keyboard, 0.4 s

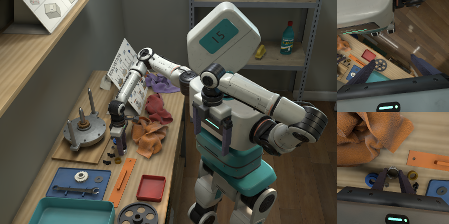R -281 1316 1430, 0 100 0, -21 0 -98, 40. L 107 882 990, 0 100 0, 60 0 -80, 128. Base. Camera 1330, -3 61 80, 100 4 0

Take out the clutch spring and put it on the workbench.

R> z15
